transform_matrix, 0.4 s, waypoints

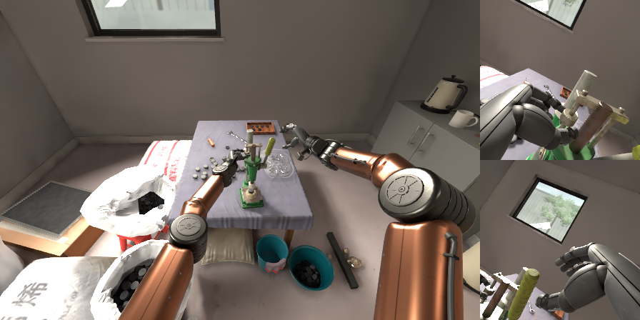R 734 -188 462, 55 53 -64, 72 9 69, 50, tips 12 8 105, 18 71 105, 3 71 105, -10 72 102. L 822 -46 329, 52 -82 -23, -85 -53 0, 16, tips 12 -19 104, 13 -59 106, 5 -36 58, -8 -34 51. Camera 67 -2 881, 79 -2 -62, -2 -100 0
right matrix: -0.420 0.720 0.553 0.734 0.844 0.086 0.529 -0.188 0.333 0.689 -0.644 0.462; gripper: 0.050; thumb: 0.012 0.008 0.105; index: 0.018 0.071 0.105; middle: 0.003 0.071 0.105; ring: -0.010 0.072 0.102
left matrix: 0.125 -0.846 0.519 0.822 -0.195 -0.534 -0.823 -0.046 0.973 0.002 -0.232 0.329; gripper: 0.016; thumb: 0.012 -0.019 0.104; index: 0.013 -0.059 0.106; middle: 0.005 -0.036 0.058; ring: -0.008 -0.034 0.051

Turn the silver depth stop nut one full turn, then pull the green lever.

right gripper: 0.051; ring: -0.010 0.071 0.102
left matrix: 0.131 -0.831 0.540 0.822 -0.192 -0.556 -0.809 -0.047 0.973 0.002 -0.232 0.326; gripper: 0.019; thumb: 0.013 -0.017 0.104; index: 0.012 -0.062 0.105; middle: 0.005 -0.036 0.061; ring: -0.008 -0.034 0.055
